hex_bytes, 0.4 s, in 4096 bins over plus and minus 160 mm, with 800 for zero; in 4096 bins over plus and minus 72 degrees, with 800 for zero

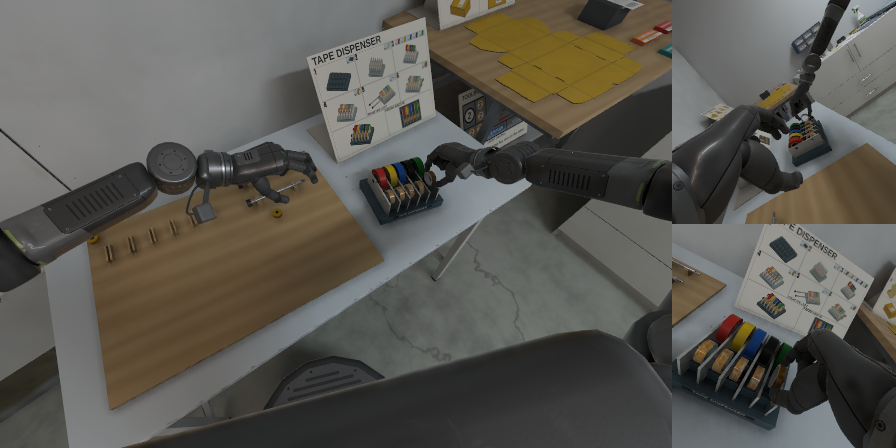R 253 582 531, -25 96 13, -36 -21 91, 19, tips 15 23 124, 15 69 125, 6 45 62, -10 43 56, -22 42 51. L -77 461 389, 50 85 16, -77 53 -36, 58, tips 15 -10 125, 24 -83 126, 6 -83 126, -10 -40 66, -21 -39 60. Base. Head -13 56. Camera 678, 0 84 55, 100 0 0

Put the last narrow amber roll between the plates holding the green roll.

7C87B8939800800800F61800800800800800800800800800800800800800800800800800800800800800643800800800800800800800800800800800800800800800800800800800800
